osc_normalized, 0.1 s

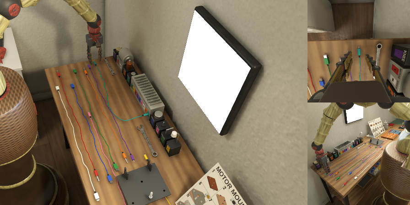R 617 373 52, 0 -1 -100, 100 2 0, 46. Base. Camera 199 -1050 1290, 37 57 -73, 90 -42 12

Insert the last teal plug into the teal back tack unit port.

[0.002, -0.002, -0.060, 0.000, 0.000, 0.000, 0.68, 0.000, 0.000, 0.000]
